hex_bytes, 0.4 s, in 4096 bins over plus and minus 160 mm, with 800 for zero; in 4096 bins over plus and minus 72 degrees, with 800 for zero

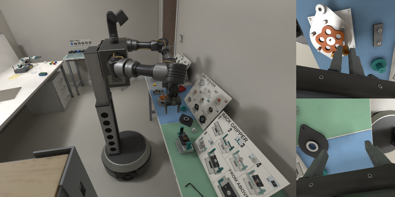R 152 702 882, 0 100 0, -99 0 -14, 81. L 156 716 1158, -1 100 1, 97 1 -26, 15. Base. Camera 818, -2 55 84, 100 4 0

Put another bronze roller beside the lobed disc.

80080080080080080042B7F180D835800800800FFF800800800
